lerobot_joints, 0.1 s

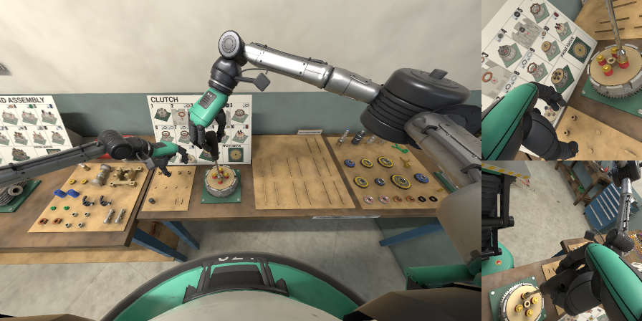R joints 85 18 -82 81 118 -82 -68, 402 56 277, 1 -2 -100, -64 77 -2, 23, tips 14 29 123, 22 67 125, 4 67 125, -12 63 122, -28 65 109. L joints 63 70 -86 111 68 -37 10, 446 216 113, -2 0 -100, -80 60 1, 60, tips 15 -9 124, 23 -84 126, 6 -84 125, -10 -41 66, -21 -39 59. Torso joints 411. Base. Head -3 51. Camera 80 -4 595, 62 -3 -78, -5 -100 0
{"right_j1.pos": 85.2, "right_j2.pos": 18.5, "right_j3.pos": -81.9, "right_j4.pos": 80.8, "right_j5.pos": 117.6, "right_j6.pos": -82.0, "right_j7.pos": -68.5, "right_grip.pos": 24, "right_thumb_x.pos": 14.4, "right_thumb_y.pos": 28.9, "right_thumb_z.pos": 123.5, "right_index_x.pos": 21.5, "right_index_y.pos": 67.3, "right_index_z.pos": 125.0, "right_middle_x.pos": 4.1, "right_middle_y.pos": 67.0, "right_middle_z.pos": 124.5, "right_ring_x.pos": -12.4, "right_ring_y.pos": 63.4, "right_ring_z.pos": 121.9, "right_little_x.pos": -27.5, "right_little_y.pos": 64.8, "right_little_z.pos": 109.5, "left_j1.pos": 63.0, "left_j2.pos": 69.8, "left_j3.pos": -85.6, "left_j4.pos": 111.0, "left_j5.pos": 67.8, "left_j6.pos": -37.4, "left_j7.pos": 9.8, "left_grip.pos": 63, "left_thumb_x.pos": 14.9, "left_thumb_y.pos": -9.2, "left_thumb_z.pos": 124.4, "left_index_x.pos": 23.2, "left_index_y.pos": -84.3, "left_index_z.pos": 125.8, "left_middle_x.pos": 6.4, "left_middle_y.pos": -84.1, "left_middle_z.pos": 125.0, "left_ring_x.pos": -9.6, "left_ring_y.pos": -40.5, "left_ring_z.pos": 65.6, "left_little_x.pos": -21.5, "left_little_y.pos": -38.6, "left_little_z.pos": 59.4, "t1.pos": 410.7, "forward.pos": 0.0, "left.pos": 0.0, "turn_left.pos": 0.0, "pan.pos": -2.9, "tilt.pos": 50.9}

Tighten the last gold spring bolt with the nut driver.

{"right_j1.pos": 87.5, "right_j2.pos": 27.7, "right_j3.pos": -85.8, "right_j4.pos": 95.3, "right_j5.pos": 109.4, "right_j6.pos": -63.2, "right_j7.pos": -38.2, "right_grip.pos": 8, "right_thumb_x.pos": 18.4, "right_thumb_y.pos": 58.9, "right_thumb_z.pos": 111.5, "right_index_x.pos": 20.5, "right_index_y.pos": 47.3, "right_index_z.pos": 119.0, "right_middle_x.pos": 4.1, "right_middle_y.pos": 57.0, "right_middle_z.pos": 121.5, "right_ring_x.pos": -12.4, "right_ring_y.pos": 61.9, "right_ring_z.pos": 121.8, "right_little_x.pos": -27.5, "right_little_y.pos": 63.2, "right_little_z.pos": 109.5, "left_j1.pos": 63.0, "left_j2.pos": 69.9, "left_j3.pos": -85.6, "left_j4.pos": 110.8, "left_j5.pos": 68.1, "left_j6.pos": -37.3, "left_j7.pos": 9.5, "left_grip.pos": 63, "left_thumb_x.pos": 15.0, "left_thumb_y.pos": -8.8, "left_thumb_z.pos": 124.3, "left_index_x.pos": 23.2, "left_index_y.pos": -84.4, "left_index_z.pos": 125.7, "left_middle_x.pos": 6.4, "left_middle_y.pos": -83.9, "left_middle_z.pos": 125.1, "left_ring_x.pos": -9.6, "left_ring_y.pos": -40.3, "left_ring_z.pos": 65.8, "left_little_x.pos": -21.4, "left_little_y.pos": -39.1, "left_little_z.pos": 59.2, "t1.pos": 410.7, "forward.pos": 0.1, "left.pos": 0.0, "turn_left.pos": 0.0, "pan.pos": -3.0, "tilt.pos": 50.8}
